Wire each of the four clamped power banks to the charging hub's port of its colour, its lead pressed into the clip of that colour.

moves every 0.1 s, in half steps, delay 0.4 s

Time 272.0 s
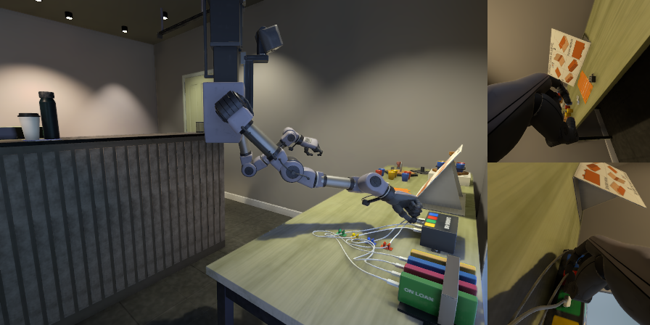C510 R664594469538570440586497551000t514542606i521548607m505545562r488543555l472540551e548547495 L611551629548573549418518555015t515474608i523433609m505456574r489460566l473462560e508569616

hold
hold
R510492490499500498500
hold
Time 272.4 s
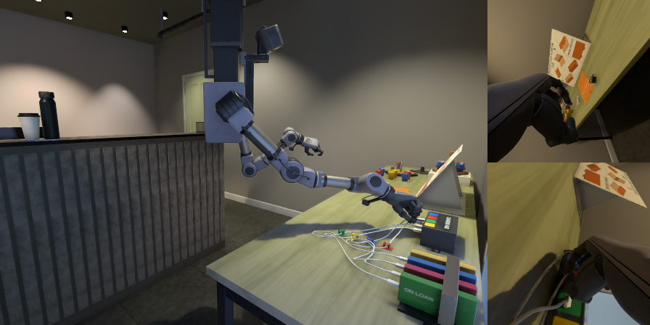C510 R664594470538570440586497551000t514542606i521548607m505545562r488543556l472540551e548547495 L612551628548573549418518555015t515474608i523433609m505456574r489460566l473462560e508569616

R509492491
R507494493
R504496495t504515492i499488491m500500502r500499501l500500501
R503496498t503505497i500498497m500499506r500499505l500499504
R503496498t502495501i501508501m500498508r501496507l501498507
R503498498t502493502i501510502m500500506r500497507l500499506
R502496499t502491503i501511503m500500506r500499506l500499505
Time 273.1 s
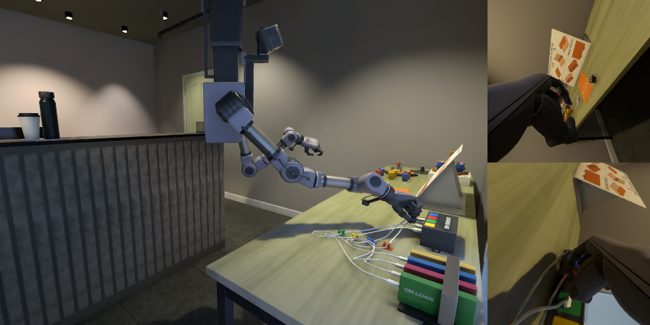C510 R664594470538570440586497551000t514542606i521548608m505545562r488543556l472540551e548547495 L612551629548573549418518555015t515474608i523433609m505456574r489460566l473462560e508569616

Rt501493502i501508502
R498496501t500497501i500503501m500500503
R497490502t499500500
R495480506500496500500t500502500i500499500m500500501
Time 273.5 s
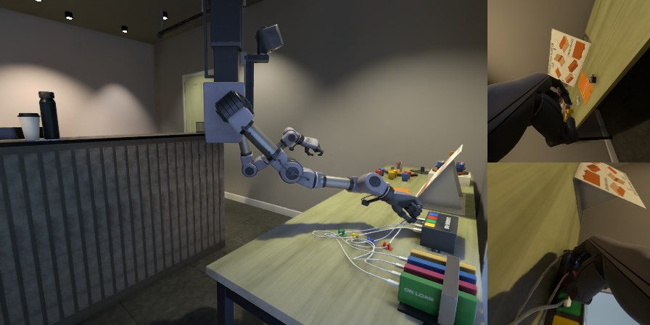C510 R664594470539570440586497551000t515539607i521554608m505543570r489540562l473538557e547548495 L612551628548573549418518555015t515474608i523433609m505456574r489460566l473462560e508569616

R487472509500490500500t500501500i500500499
R474462518500482500500t500496500i500503500
R461458525500476500500t500492500i501507500
R449454531500472500500t500492500i501507500
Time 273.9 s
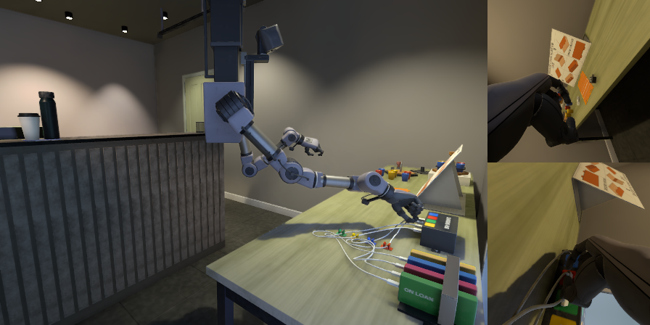C510 R664593470539570440586497551004t516533609i522560610m505544574r489540566l473538559e547548496 L612551628548573549418518555015t515474608i523433609m505456574r489460566l473462560e508569616

R441456534501474502500
R448466530501480502500
R462476522500486500500
R479486512500492500500
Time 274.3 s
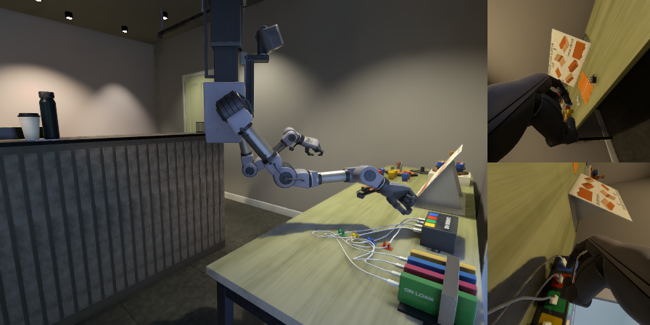C510 R659585474546570445579496562007t516531609i522563610m505543574r489540566l473538559e540554497 L612551628548573549418518555015t515474608i523433609m505456574r489460566l473462560e508569616

hold
hold
R491496487501504502500
R476488473503508500500
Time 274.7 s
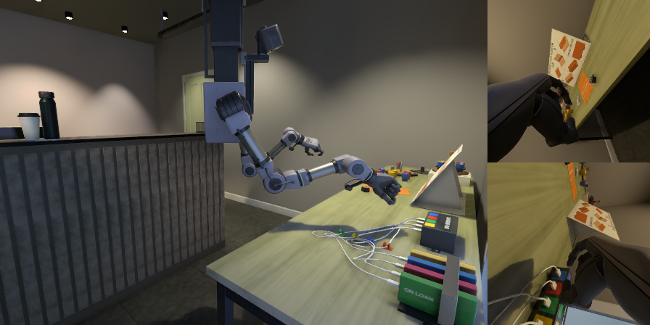C510 R648577480554570453568496573015t516526609i523567609m505543574r489540566l473538559e531560499 L612551628548573549418518555015t515474608i523433609m505456574r489460566l473462560e508569616

R457478452504512499500
R441468437506518498500
R427458431508520497500
R419452437508520497500
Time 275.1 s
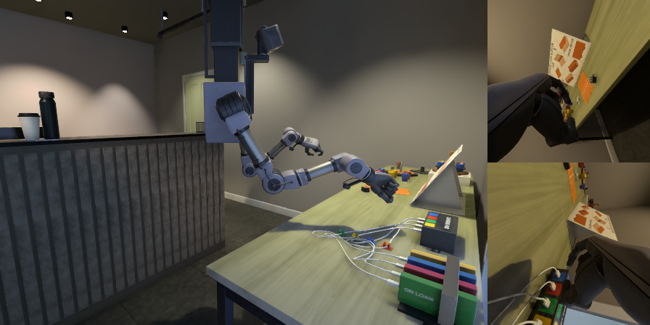C510 R646576480554570453568496573015t516526609i523567609m505543574r489540566l473538559e530560499 L612551628548573549418518555015t515474608i523433609m505456574r489460566l473462560e508569616

R411446443509520496500
R409446451508520494500
R411444460507518495500
R415446469507514495500
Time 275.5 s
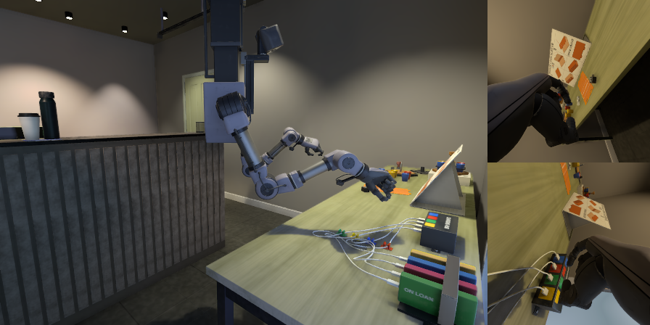C510 R634570468550571451576492565015t516526609i523567609m505543574r489540566l473538559e521565492 L612551628548573548418518555015t515474608i523433609m505456574r489460566l473462560e508569616

R432456480505510497500
R456474489503508498500
R480488497
hold
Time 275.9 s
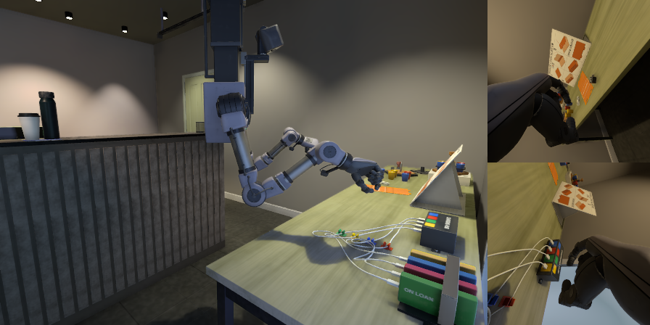C510 R615558457545573448583485553015t516526609i523567609m505543574r489540566l473538559e509569481 L612551628548573548418518555015t515474608i523433609m505456574r489460566l473462560e508569617

R502498499
hold
R500500500
hold
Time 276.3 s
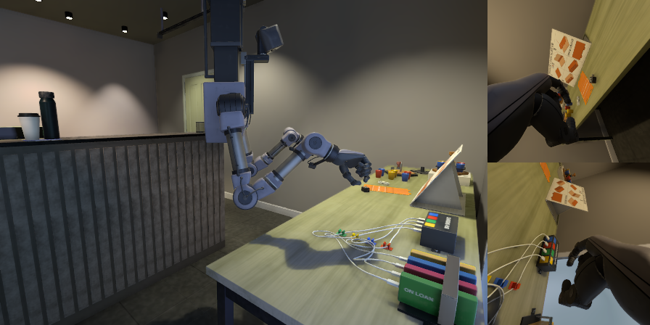C510 R604551454544573448586482548015t516526609i523567609m505543574r489540566l473538559e502569475 L612551628548573549418518555015t515474608i523433609m505456574r489460566l473462560e508569616

hold
hold
hold
hold
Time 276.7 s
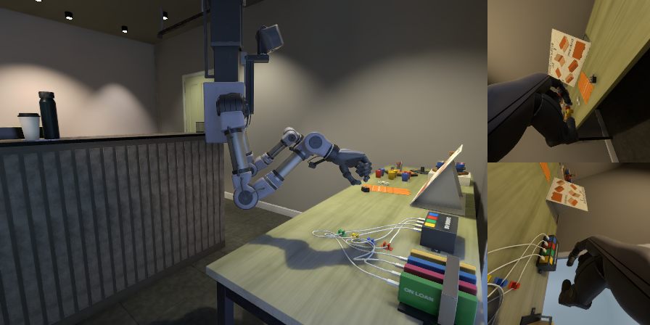C510 R604551454544573448586482548015t516526609i523567609m505543574r489540566l473538559e502569475 L612551628548573549418518555015t515474608i523433609m505456574r489460566l473462560e508569616

hold
hold
hold
hold
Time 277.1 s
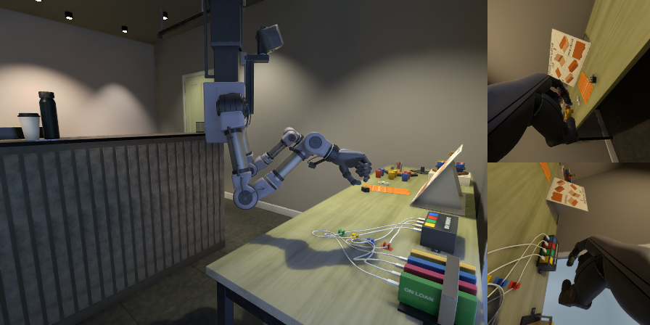C510 R604551454544573448586482548015t516526609i523567609m505543574r489540566l473538559e502569475 L612551628548573549418518555015t515474608i523433609m505456574r489460566l473462560e508569616

hold
hold
hold
hold
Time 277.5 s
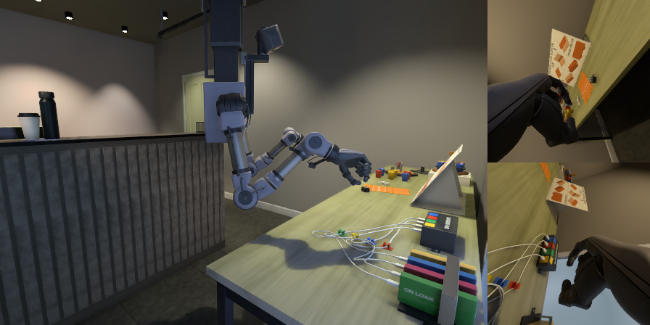C510 R604551454544573448586482548015t516526609i523567609m505543574r489540566l473538559e502569475 L612551628548573549418518555015t515474608i523433609m505456574r489460566l473462560e508569616

done
